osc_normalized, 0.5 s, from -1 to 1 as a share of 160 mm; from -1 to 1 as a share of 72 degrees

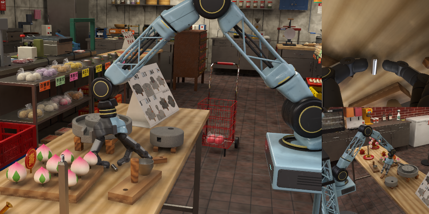R 706 103 10, -14 10 -98, -82 -57 6, 27, tips 0 -26 158, 30 125 157, 0 24 160, -30 125 157. Camera 313 1403 539, 17 -96 -22, -98 -18 3

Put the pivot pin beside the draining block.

[0.002, 0.001, -0.044, 0.000, 0.000, 0.000, 0.65, 0.000, 0.000, 0.000, 0.000, 0.000, 0.000, 0.000, 0.000, 0.000, 0.000, 0.000, 0.000]
